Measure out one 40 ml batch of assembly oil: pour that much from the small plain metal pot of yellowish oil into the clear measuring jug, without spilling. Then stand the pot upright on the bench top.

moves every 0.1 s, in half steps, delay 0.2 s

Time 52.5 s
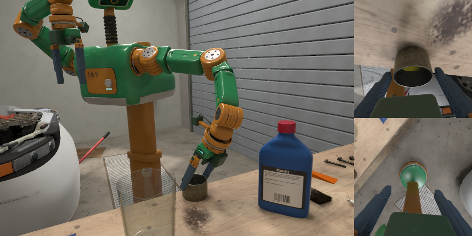C513 R422513439499600500411499546080e383465469 L509584417467587536427500432080e527503438

L495518509
L495514509
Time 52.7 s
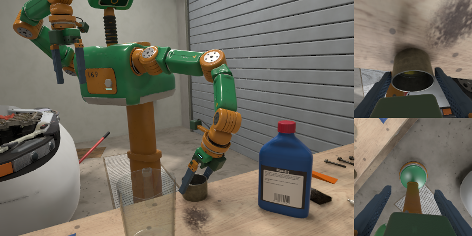C513 R422513439499600500411499546080e383465469 L508587417467587536427500432080e526504437

L495508507
L499502504
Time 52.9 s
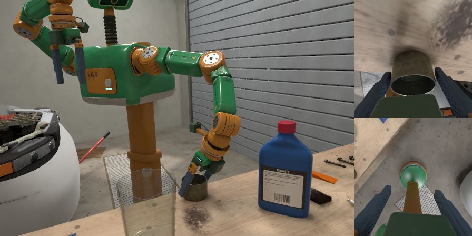C513 R422513438499600500411499546080e383465469 L508589418467587536427500432080e526505437

hold
L499498502500500500460
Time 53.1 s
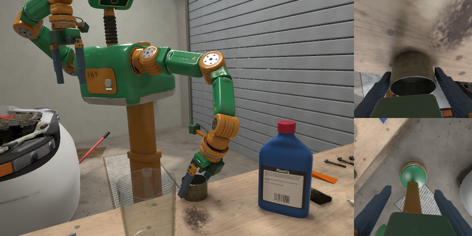C513 R422513439499600500411499546080e383465469 L508590418467587536427500432080e526505437

L499500502500500500460
L499500502500500500460
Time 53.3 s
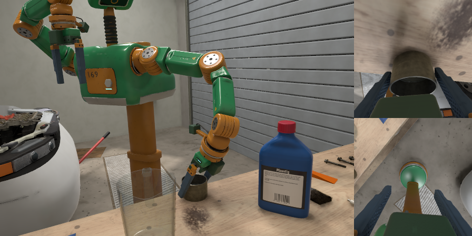C513 R422513439499600500411499546080e383465469 L508590418467587536427500432078e526505437

L499500504500500500490
L499498504500500500490
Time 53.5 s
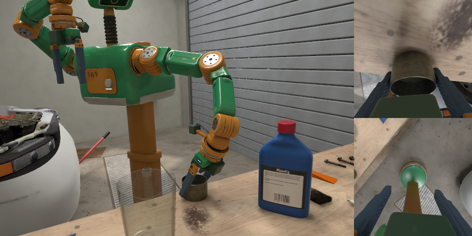C513 R422513439499600500411499546080e383465469 L508590418467587536427500432072e525506437

L499486502500500500490
L499470502
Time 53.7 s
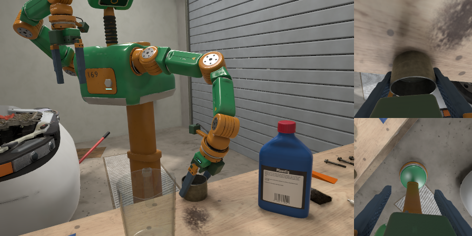C513 R422513439499600500411499546080e383465469 L508590418467587536427500432072e525506437

L499454504
L499448504
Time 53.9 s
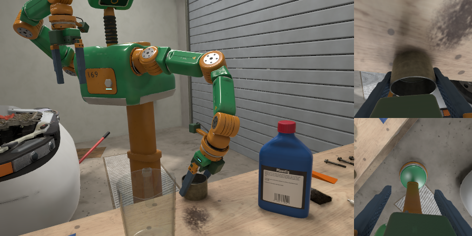C513 R422513438499600500411499546080e383465469 L508588418467587536427500432072e526505437

L500454504
L499466504
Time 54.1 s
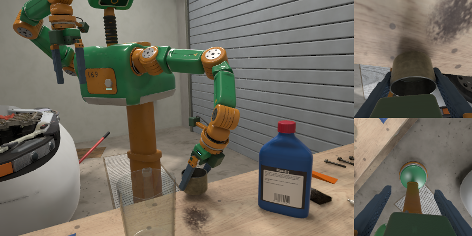C513 R422513438499600500411499546080e383465469 L508583418467588535427500432072e527502439

L499482504500500500500
hold
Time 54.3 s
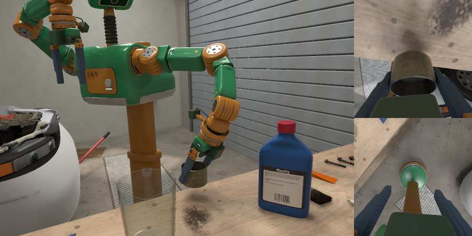C513 R422513439499600500411499546080e383465469 L508579418467588535427500432072e528500440

hold
hold
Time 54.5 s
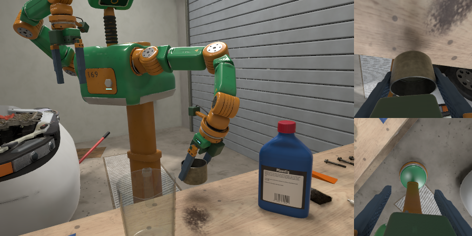C513 R422513438499600500411499546080e383465469 L508577418467588536427500432072e529499441

L499480502500498500500
L498458499500496500500
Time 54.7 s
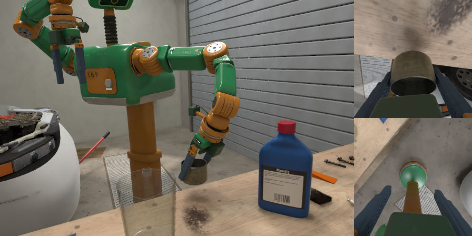C513 R422513438499600500411499546080e383465469 L508577418467587536427500432072e529499441

L498438495500490500500
L494424487500482500500
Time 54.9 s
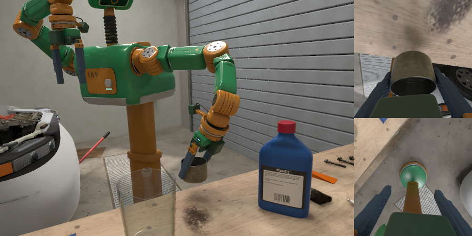C513 R422513438499600500411499546080e383465469 L508575418467588535427500431072e529498441

L487416467500472500500
L480414445500468500500
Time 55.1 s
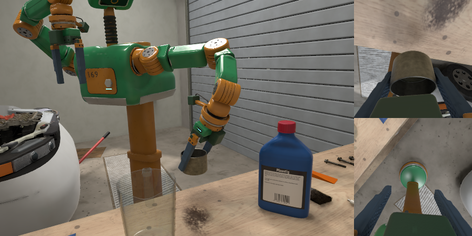C513 R422513438499600500411499546080e383465469 L508568417466588533430500428072e530496443

L472428427499464502500
L468446415499462502500
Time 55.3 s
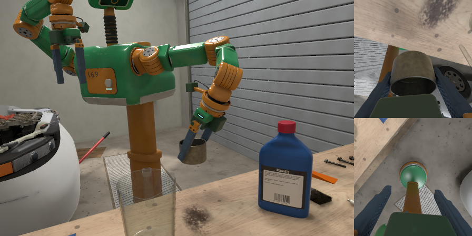C513 R422513439499600500411499546080e383465469 L506559413462588529439500421072e530494445

L463466405500462500500
L461478400499462497500
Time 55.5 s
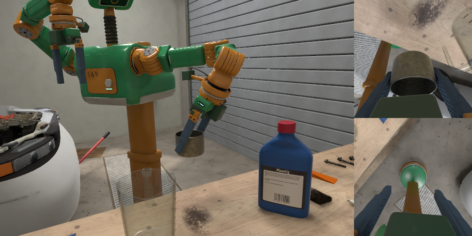C513 R422513439499600500411499546080e383465469 L504552405458588524449500414072e529495442

L460488402495462492500
L465492406492466482500
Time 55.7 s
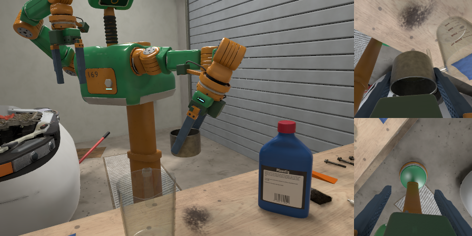C513 R422513438499600500411499546080e383465469 L500549394456587520461501408072e525500436

L473494419490474475500
L479496432490482469500
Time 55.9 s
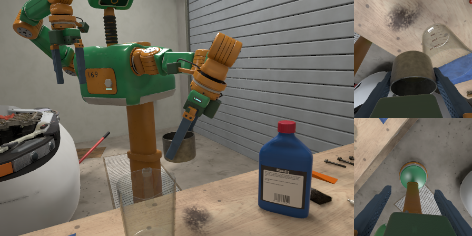C513 R422513438499600500411499546080e383465469 L497548384457589513474501404072e519503428

L487496450490488464500
L493496463491492462500
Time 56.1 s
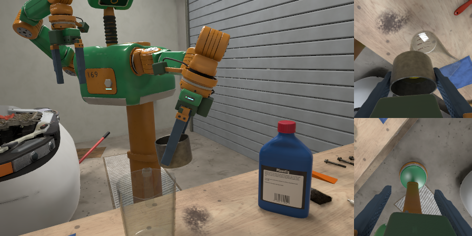C513 R422513438499600500411499546080e383465469 L494547376465593508482501402072e512502423

L496496477493494463500
L499494487493496467500
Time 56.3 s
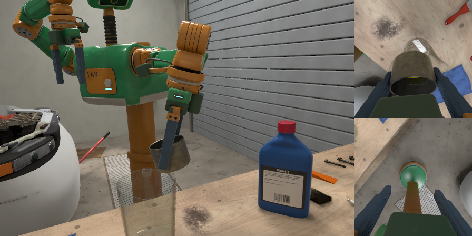C513 R422513438499600500411499546080e383465469 L493547371477597504485501401072e506500419

L500494494494498472500
L502496501496500477500
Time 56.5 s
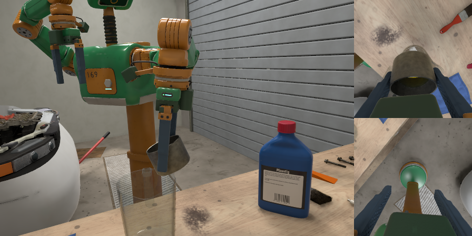C513 R422513438499600500411499546080e383465469 L493547368490600502487501401072e503499417

L500498504498500482500
L499498504498500489500
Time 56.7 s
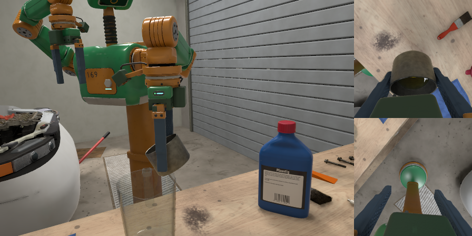C513 R422513438499600500411499546080e383465469 L493547367498600500488500401072e501499417

L499496504498500493500
hold
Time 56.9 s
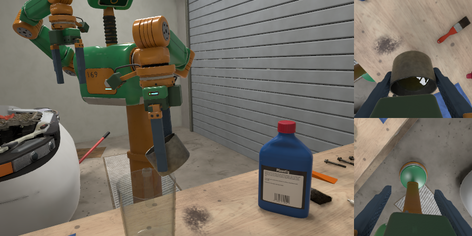C513 R422513438499600500411499546080e383465469 L493547367505600500488500401072e500499416

hold
hold
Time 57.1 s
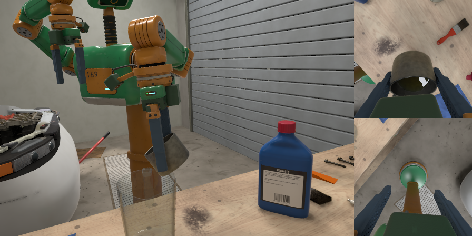C513 R422513438499600500411499546080e383465469 L493546367508600499488500401072e500499416

hold
L500500506
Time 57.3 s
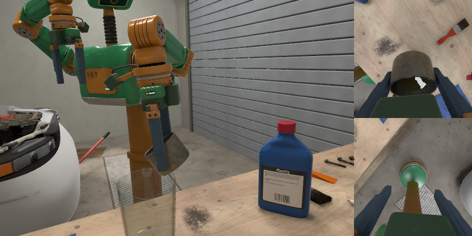C513 R422513438499600500411499546080e383465469 L493546367508600499488500401072e500499416

L499500508
hold
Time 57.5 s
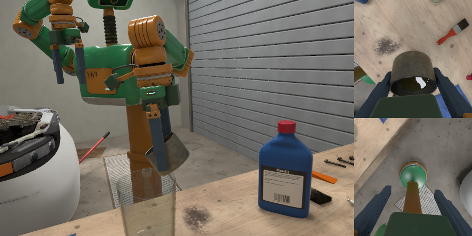C513 R422513438499600500411499546080e383465469 L493546367508600499488500401072e500499416

L500498506
hold
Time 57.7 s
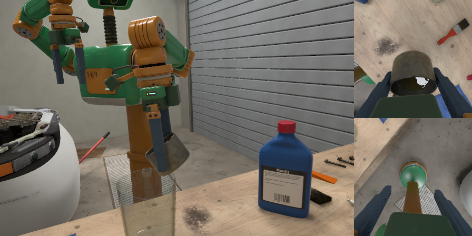C513 R422513438499600500411499546080e383465469 L494547367508600499488500401072e500499416

hold
hold
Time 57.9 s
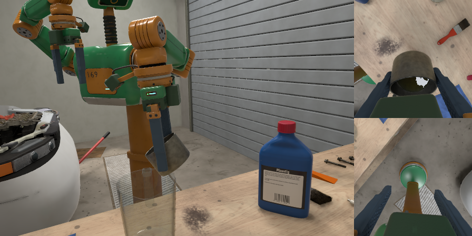C513 R422513438499600500411499546080e383465469 L494547367508600499488500401072e500499416

hold
hold
